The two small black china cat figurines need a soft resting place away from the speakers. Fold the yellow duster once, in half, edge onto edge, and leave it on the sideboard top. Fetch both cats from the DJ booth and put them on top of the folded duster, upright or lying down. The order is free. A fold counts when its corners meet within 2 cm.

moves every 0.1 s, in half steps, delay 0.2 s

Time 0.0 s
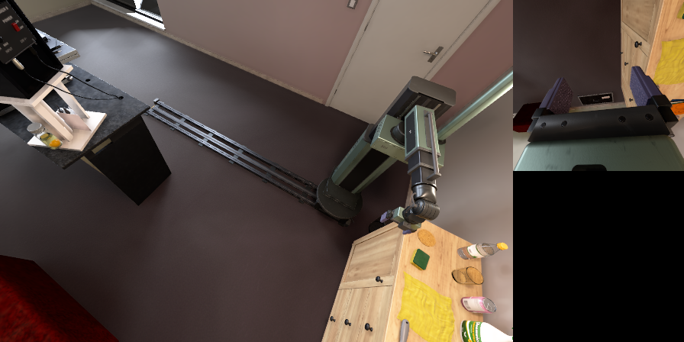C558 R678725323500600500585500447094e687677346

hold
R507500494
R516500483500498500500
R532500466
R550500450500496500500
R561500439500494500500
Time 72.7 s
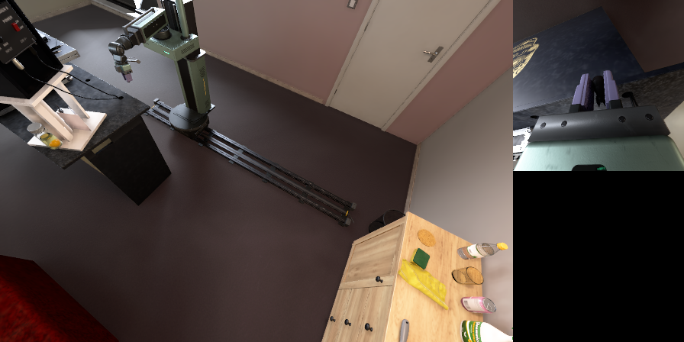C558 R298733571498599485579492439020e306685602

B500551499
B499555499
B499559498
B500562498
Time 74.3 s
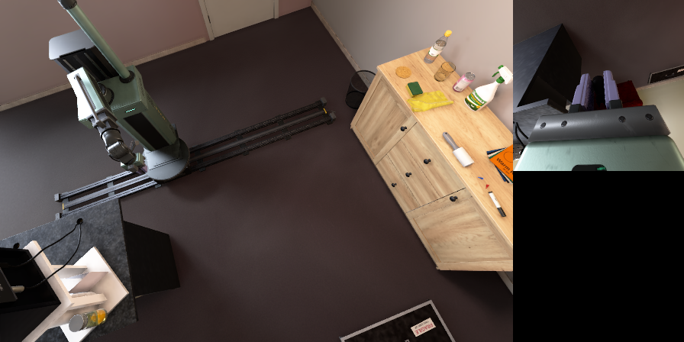C568 R338779372510599489597493524020e319730398

B499568498
B498566498
B498564499
B498562499
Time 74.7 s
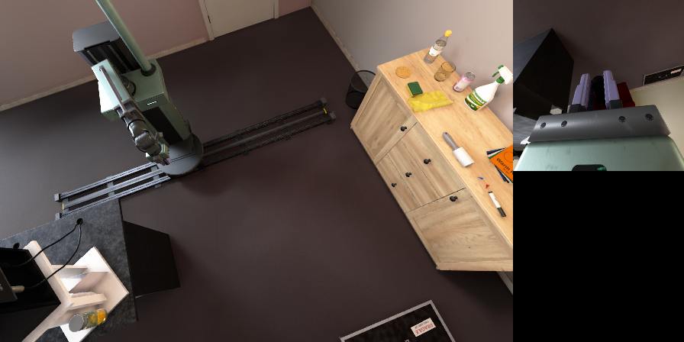C568 R367779383510599489597493523020e348730409

B499559498
B499556498
R500500498 B498553499
B498549499
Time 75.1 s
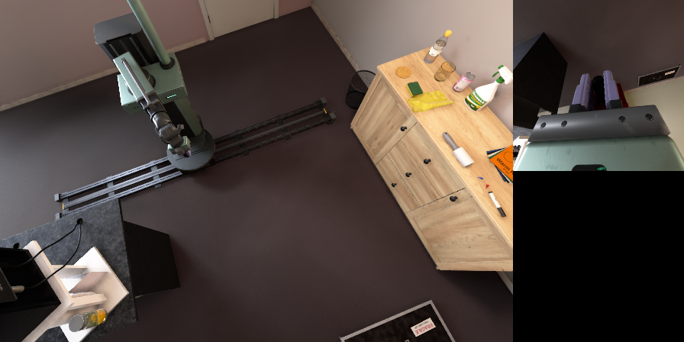C568 R390779392510599489597493523020e374730419

B498545499
B499541499
B499537499
B499532499
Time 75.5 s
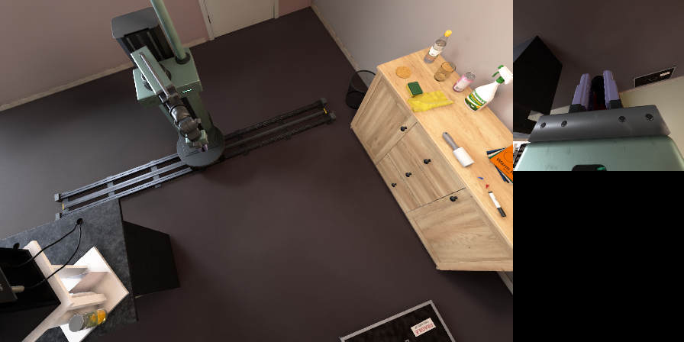C568 R413779401510599489597493522020e394730427

B499527499
B499523500
B499519500
B499513500
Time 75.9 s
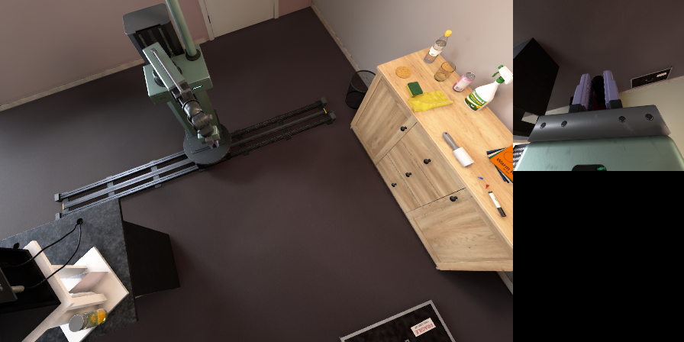C568 R425779405510599489597493522020e408730432

B500508500
hold
B500503500
B500507500
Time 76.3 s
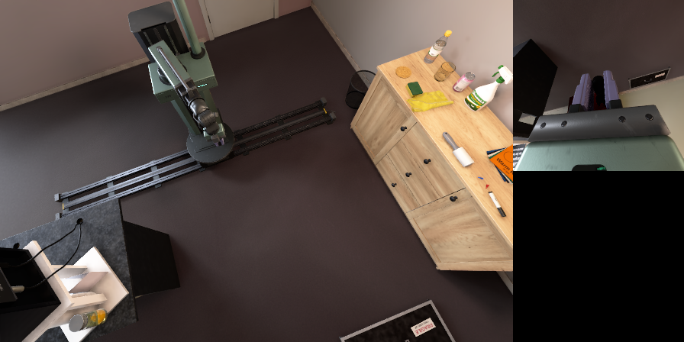C568 R432779408510599489597493522020e414730434

B499512500
B499517500
B500523500
B499528500
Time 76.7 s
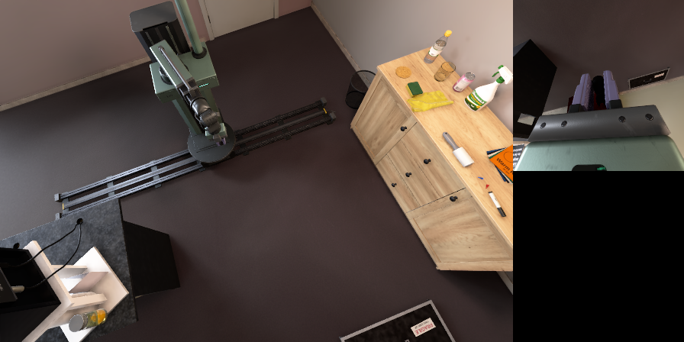C568 R435779409510599489597492522020e416730435

B498532500
B499536500
B499540500
B498545500
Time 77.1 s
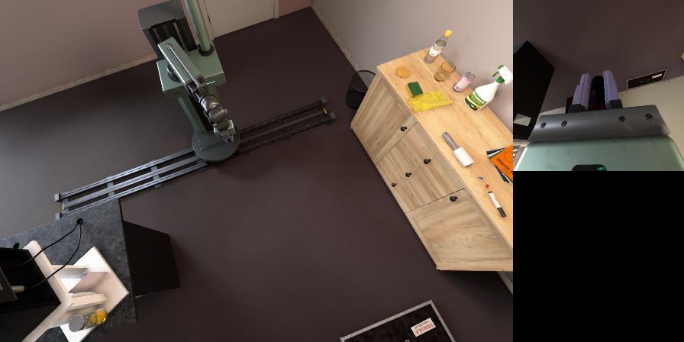C568 R446779414510599489597492522020e427730439

B498549500
B498553500
B498555500
B498558500
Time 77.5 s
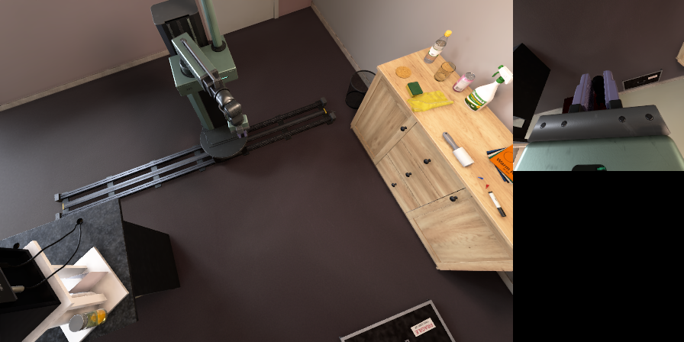C568 R465779421510599489597492522020e446730446

B498562500
B498565500
B497567500
B497568500
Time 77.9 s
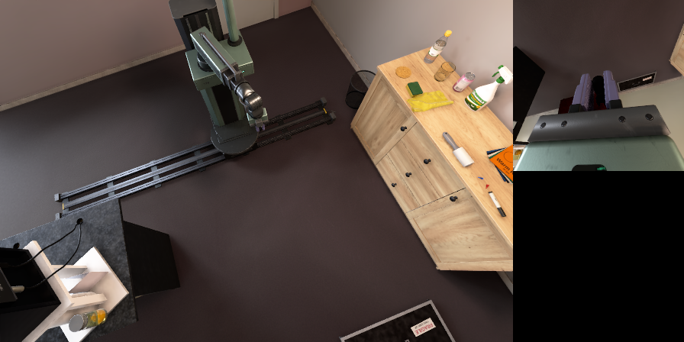C568 R489779430510599489597492522020e470730456

B498569500
B497571500
B497572500
B498572500
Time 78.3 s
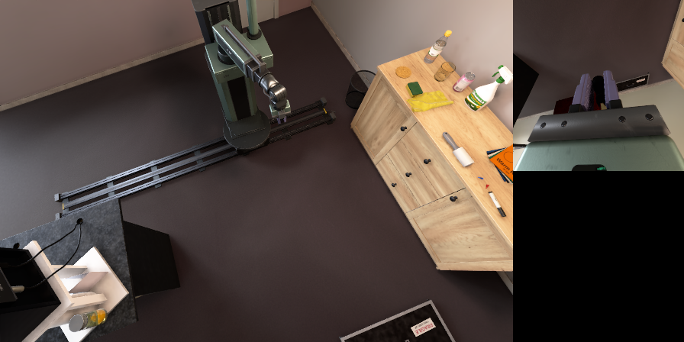C568 R518779441510599489597492522020e499730467

B497572501
B497572501
B498572500
B497570500
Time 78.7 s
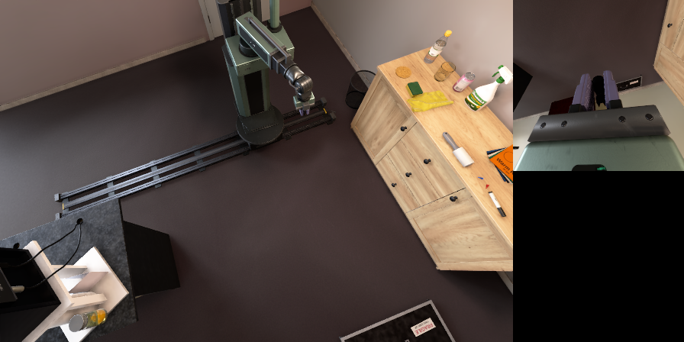C568 R549779452510599489597493522020e530730478

B497568500
B498567500
B498565500
B498563500
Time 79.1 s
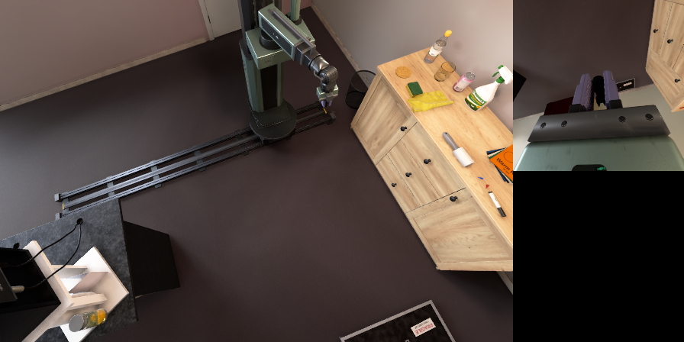C568 R578778464510599489597493522020e559730490

B498560500
B498557500
B498553500
B498550500
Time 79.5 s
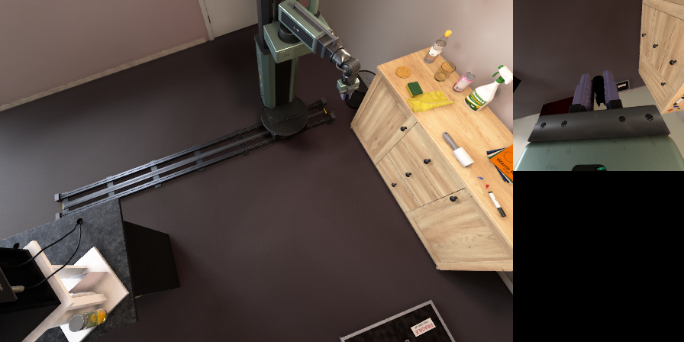C568 R602779473510599489597493522020e586730500

B498546500
B498542500
B499537500
B499533500
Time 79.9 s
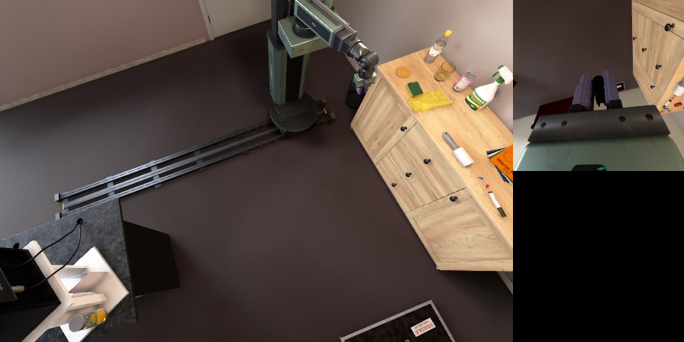C568 R626779482510599489597493522020e607730508

B499528500
B499524500
B499519500
B500514500
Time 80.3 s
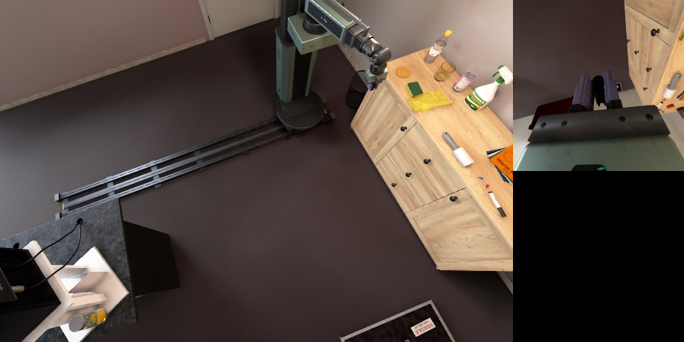C568 R640779488510599489597493522020e621730513

B500508500
hold
hold
hold
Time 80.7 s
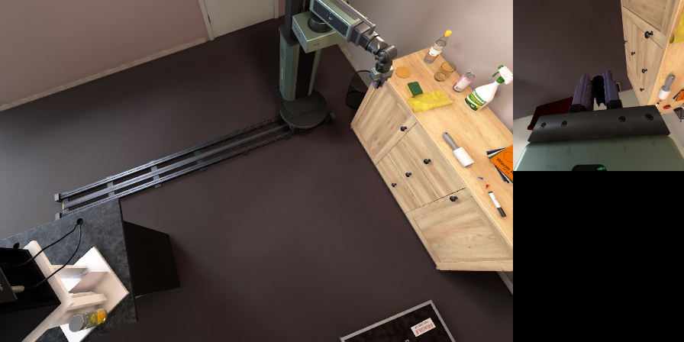C568 R646779490510599489597493522020e627730516

hold
R515500502
R532500504
R556500509
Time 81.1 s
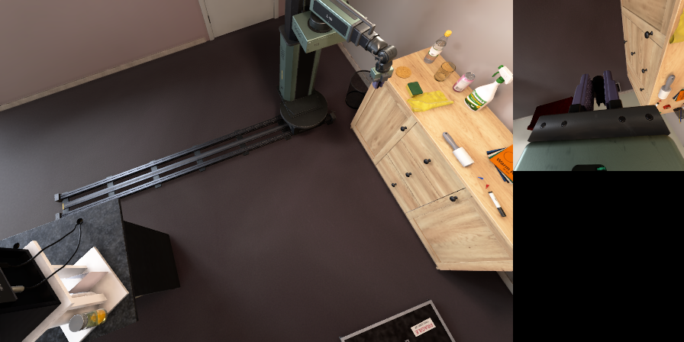C568 R646779490510599489597492522020e627730516

R575500512
R588500515500498500500
R595500515
R597500515
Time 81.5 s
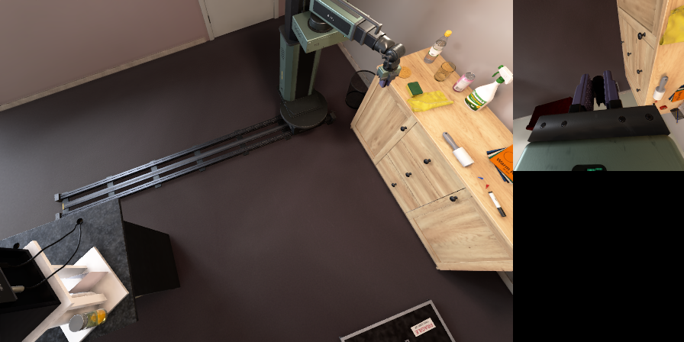C568 R658779492510599489597493522020e637730516

R599500514
R599500514501498498500
R599500516
R597500517
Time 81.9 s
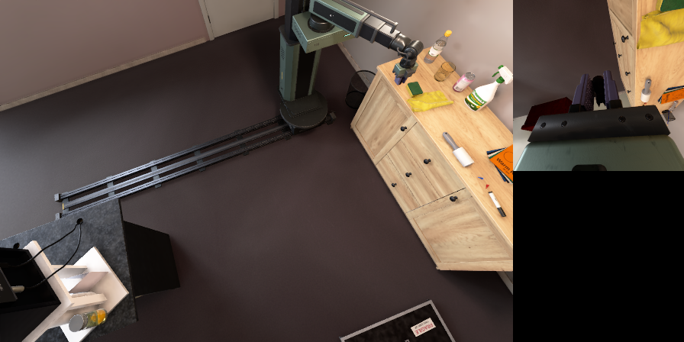C568 R679779495509599489597493523020e656730517

R597500515500498500500
R599500514
R599500514
R597500515
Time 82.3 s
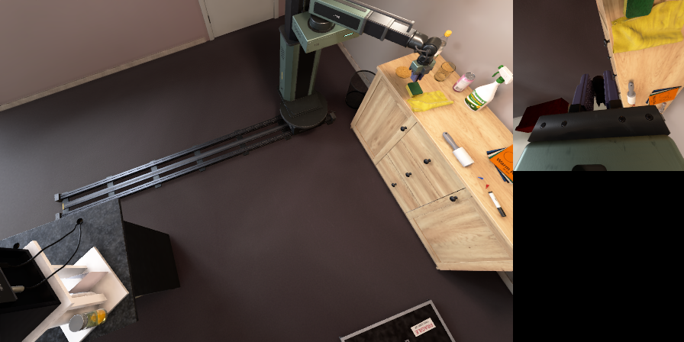C568 R701779499510599490597493524020e676730518

R597500515
R597500515500498498500
R597500515
R597500517
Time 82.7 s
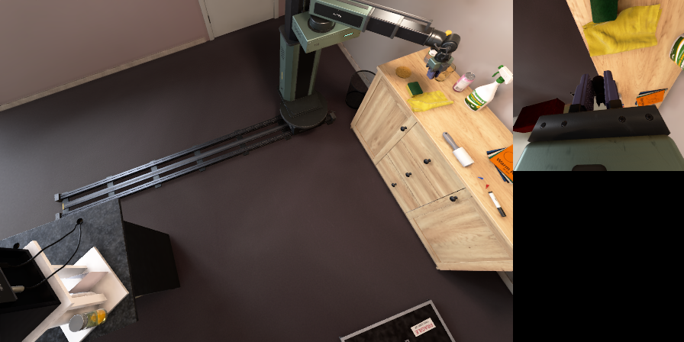C568 R721779502510599490597493524020e697730520

R597500515500498500500
R590500512
R582500512
R560500509
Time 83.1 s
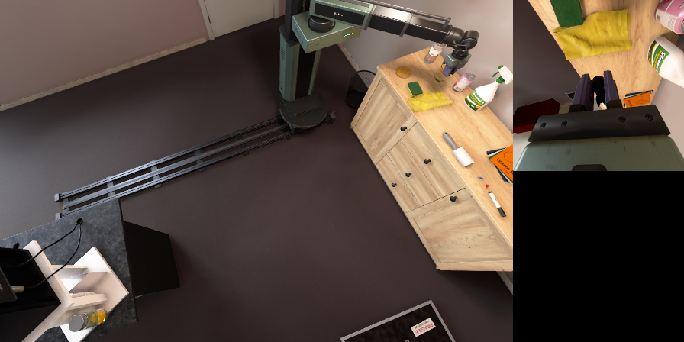C568 R745779506510599489596493526020e718730522

R539500507
R517500504
hold
hold
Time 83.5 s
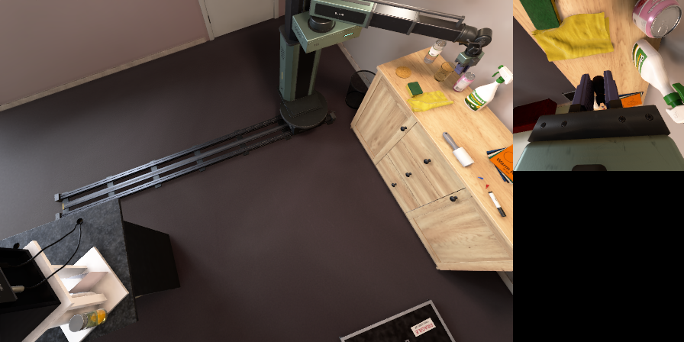C568 R758779508510599489596493526020e731730523

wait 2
R500502500
R500510500e500510498
R500522500e500522498
R500534500e500534498
